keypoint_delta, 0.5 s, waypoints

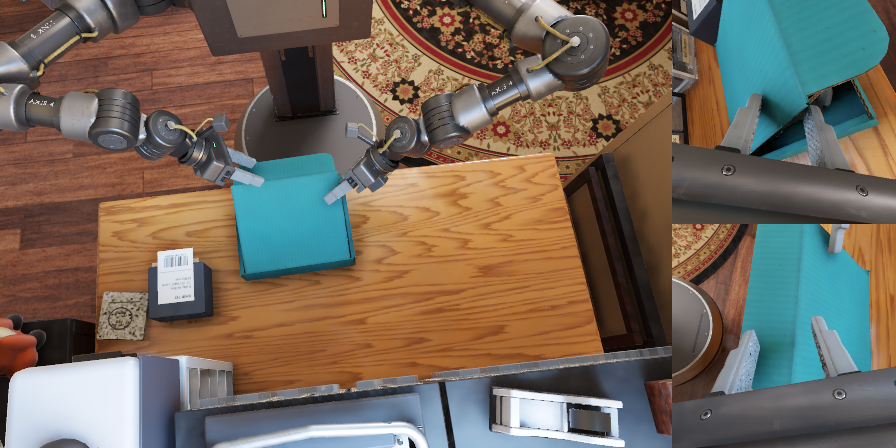R -197 989 412, 69 73 -3, 38 -39 -84, 51. L -30 1042 383, -71 64 -30, 32 67 67, 42. Base. Camera 1160, -3 96 29, 100 3 0

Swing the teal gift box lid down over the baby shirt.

R511516501501499500501499500 L502499500500497496502503502 B500500500
